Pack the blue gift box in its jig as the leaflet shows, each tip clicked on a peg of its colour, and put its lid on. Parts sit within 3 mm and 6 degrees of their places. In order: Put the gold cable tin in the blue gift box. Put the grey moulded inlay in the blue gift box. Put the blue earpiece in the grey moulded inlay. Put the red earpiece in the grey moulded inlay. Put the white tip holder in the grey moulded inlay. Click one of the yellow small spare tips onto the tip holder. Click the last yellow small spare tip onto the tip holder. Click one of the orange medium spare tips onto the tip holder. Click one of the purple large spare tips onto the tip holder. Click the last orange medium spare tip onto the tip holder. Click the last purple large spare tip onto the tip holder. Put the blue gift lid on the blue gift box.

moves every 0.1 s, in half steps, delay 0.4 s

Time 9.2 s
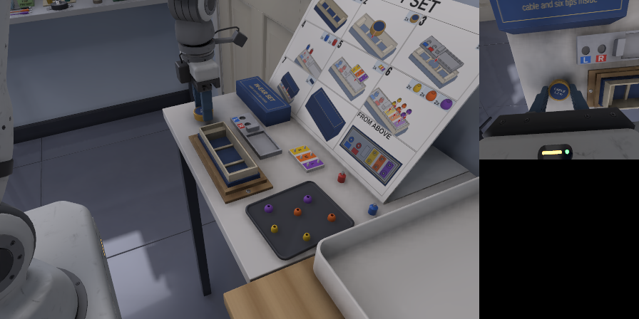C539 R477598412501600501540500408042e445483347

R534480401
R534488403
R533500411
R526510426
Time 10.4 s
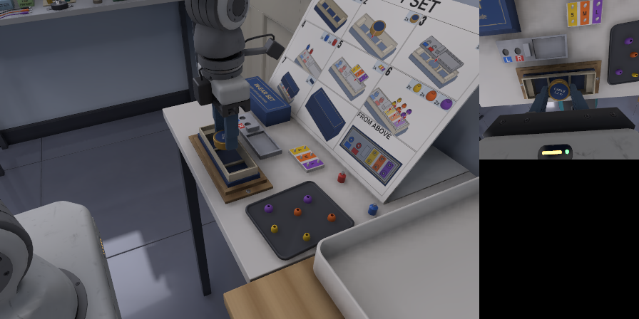C539 R490592376501600500540500408042e442474323

R500518500
R500524500
R500524500
R500524500
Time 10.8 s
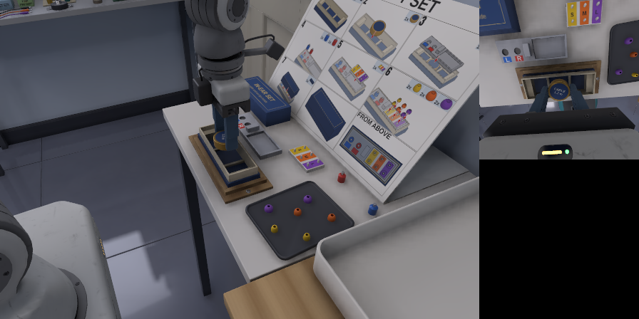C539 R490593376501600500540500408042e443474323

R500522500
R500516500
R500510500
hold
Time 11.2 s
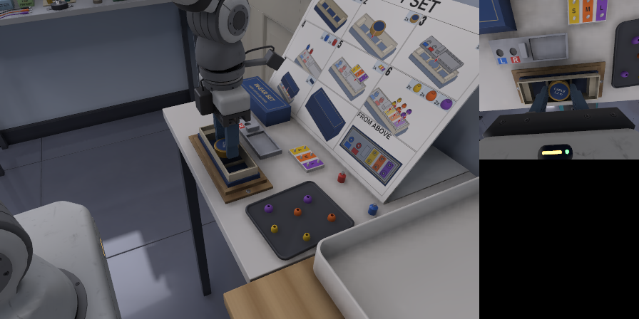C539 R490598376501600500540500408042e445475326

hold
R500502500500500500510
R500502500500500500508
R500500500
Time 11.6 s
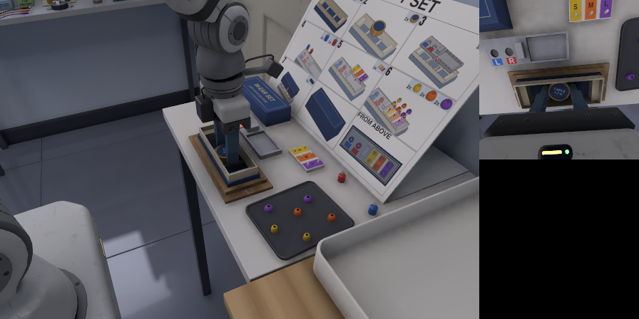C539 R490600376501600500540500408042e446476327

hold
hold
hold
hold
hold
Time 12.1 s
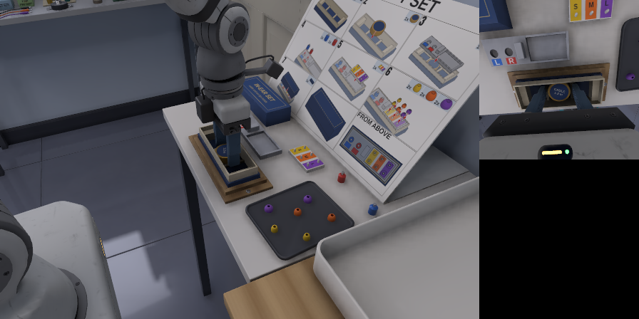C539 R490600376501600500540500408050e446476327

R500484500
R503468503500500500492
R516454525
R530456552
R542472573
R546492580500500500492
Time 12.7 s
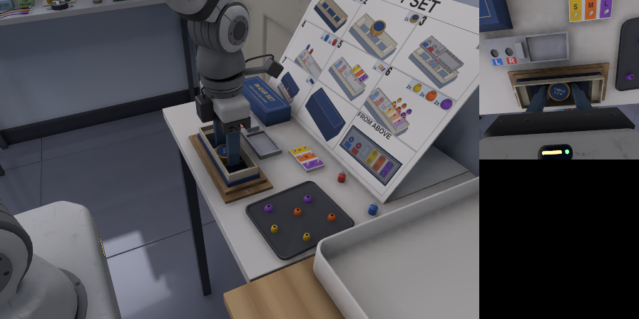C539 R490598376501600500540500408050e445475326

R543512571
R535524555500500500492
R520526532
R509522516
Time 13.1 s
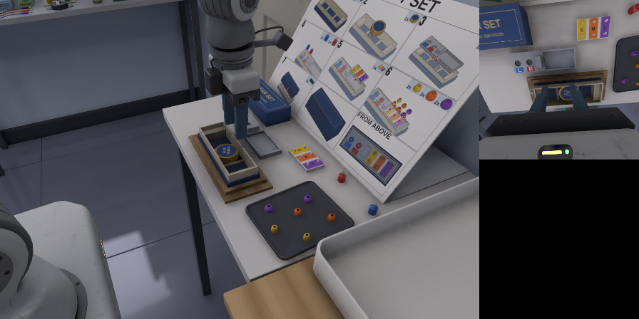C539 R498591389501600500540500408034e449478332

R502512506
hold
R500500500
hold
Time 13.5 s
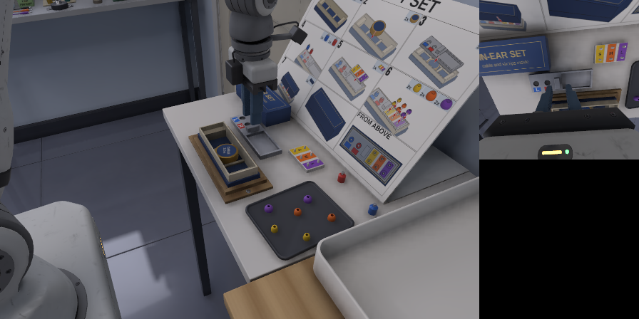C539 R503596397500600500540500408026e455482340

R500502500
R500508500
R500516500
R500520500
R499518498
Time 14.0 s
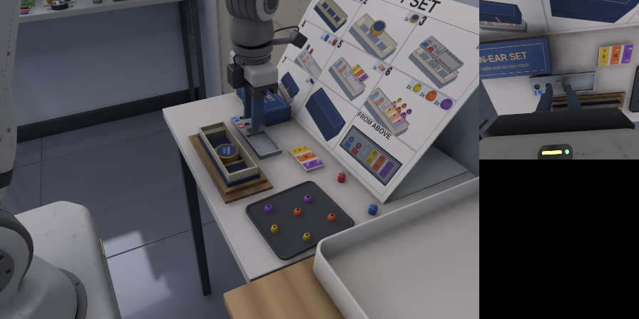C539 R503596398501600500540500408026e455482340

R499514498
R500508500
R500504500
hold
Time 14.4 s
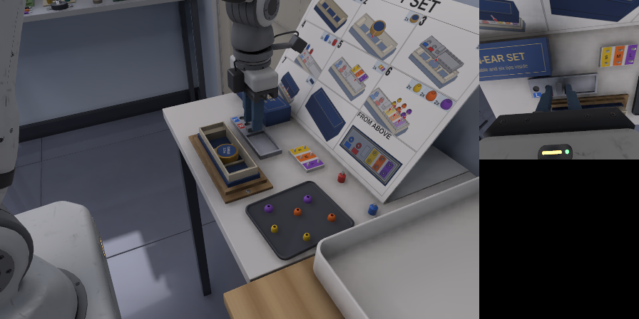C539 R503599398501600500540500408026e456483342

R500500500500500500492
hold
hold
R498500501500500500492
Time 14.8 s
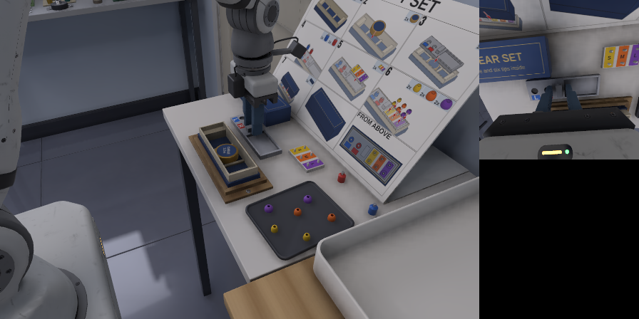C539 R503601398501600500540500408026e457484342

R500500500500500500492
R500500500500500500494
R499500498500500500495
hold
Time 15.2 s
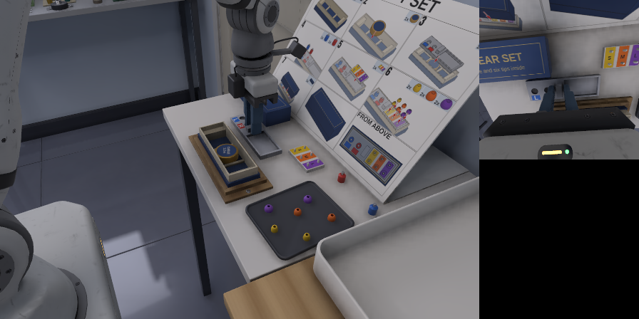C539 R503601398501600500540500408012e457484342

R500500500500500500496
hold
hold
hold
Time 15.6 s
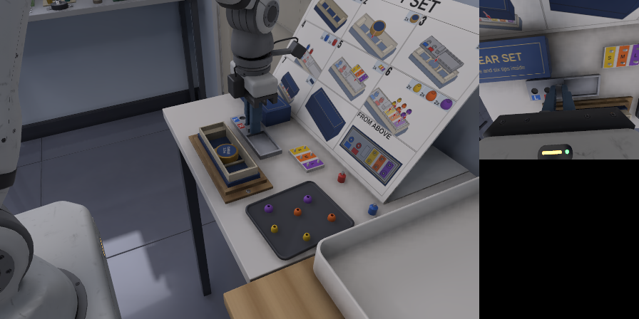C539 R503601398501600500540500408011e457484342

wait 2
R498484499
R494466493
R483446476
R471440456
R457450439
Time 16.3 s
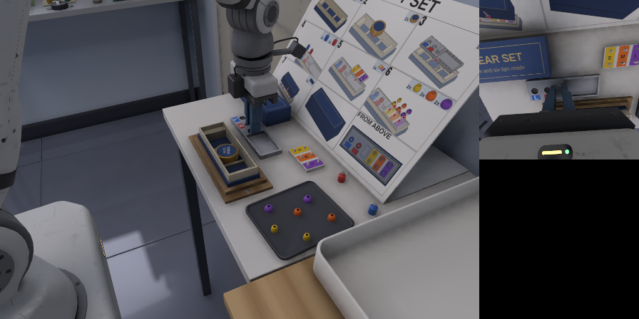C539 R503600398501600500540500408011e456484342

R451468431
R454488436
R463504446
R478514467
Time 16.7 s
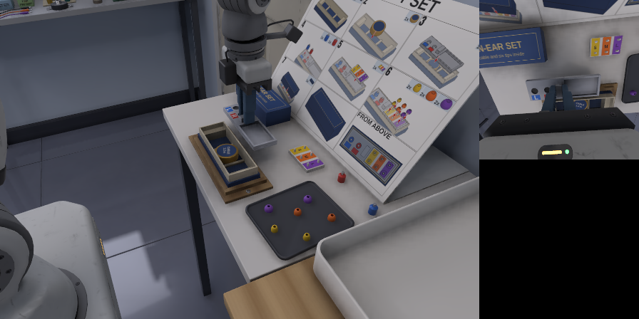C539 R497590390501600501540500408012e448477332

R489516482
R496512495
hold
R500500500
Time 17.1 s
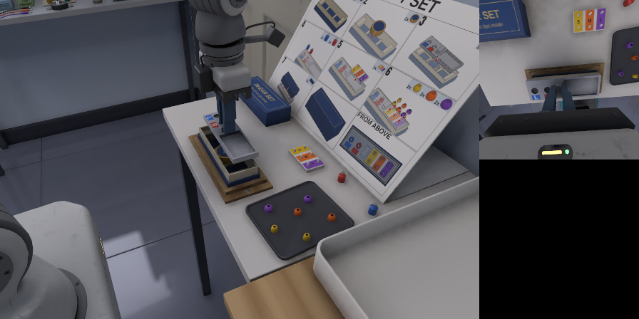C539 R490589379501600500540500408011e442474323

hold
R500500500499500498500
R502502499500500492500
R502504499500500487500
R498504501499500490500
